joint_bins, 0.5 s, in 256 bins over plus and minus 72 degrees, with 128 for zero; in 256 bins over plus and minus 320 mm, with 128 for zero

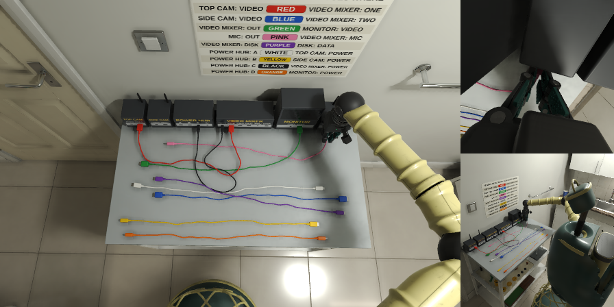R joints 104 58 62 84 -81 -75 26, 807 -499 45, 0 0 -100, -5 -100 0, 11. Torso joints 612. Base. Camera 371 -114 1119, 33 -1 -94, -4 -100 0

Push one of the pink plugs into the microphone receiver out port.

128 127 128 127 128 128 127 0 128 128 128 128
